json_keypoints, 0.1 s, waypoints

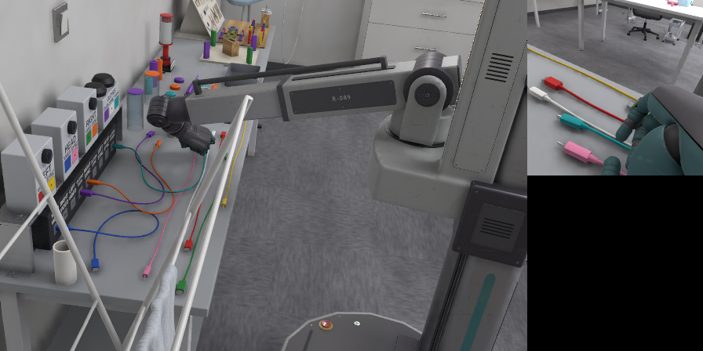R 684 -156 25, 21 -45 -87, -90 -43 1, 5, tips 17 31 103, 18 65 105, 7 36 87, -9 31 78, -18 32 70. Base. Camera 61 1417 874, 22 -85 -48, -95 -30 10
{"arm": {"points": [659.2, -101.8, 129.5, 695.8, -150.6, 25.4, 673.0, -161.5, 25.5], "thumb": [17.5, 30.5, 103.4], "index": [17.8, 65.5, 104.9], "middle": [6.5, 36.0, 87.0], "ring": [-8.7, 31.5, 78.2], "little": [-18.3, 32.2, 70.2]}, "base": [0.0, 0.0, 0.000]}

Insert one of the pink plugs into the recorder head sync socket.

{"arm": {"points": [661.4, -105.3, 128.0, 697.9, -154.1, 23.9, 675.0, -165.0, 24.1], "thumb": [17.5, 30.4, 103.5], "index": [16.8, 65.5, 105.2], "middle": [6.3, 36.3, 86.6], "ring": [-8.8, 31.1, 78.0], "little": [-17.7, 32.1, 70.1]}}
